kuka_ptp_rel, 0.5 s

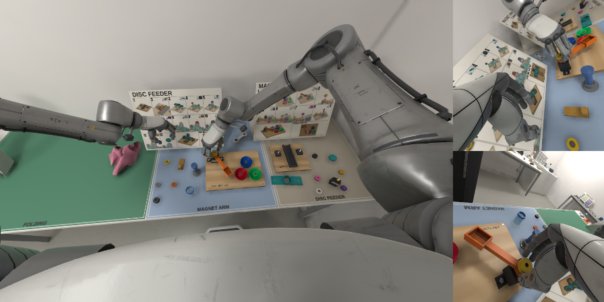R joints 89 30 -126 85 -13 34 66, 516 18 84, 1 1 -100, -55 83 0, 31, tips 15 27 134, 26 74 136, 7 75 135, -11 43 71. L joints 87 69 -128 113 37 -3 45, 576 239 132, 0 -1 -100, -51 86 0, 41, tips 14 -22 134, 25 -79 136, 7 -80 135, -11 -43 71. Torso joints 808. Base. Head -5 57. Camera 127 -5 693, 54 -5 -84, -9 -100 0

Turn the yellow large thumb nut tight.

R: PTP_REL {A1 0.65, A2 -15.27, A3 1.54, A4 -22.77, A5 -18.89, A6 38.32, A7 -32.82}
L: PTP_REL {A1 -0.02, A2 0.01, A3 0.11, A4 0.12, A5 -0.03, A6 -0.19, A7 0.02}
L: GRIP(41.2)
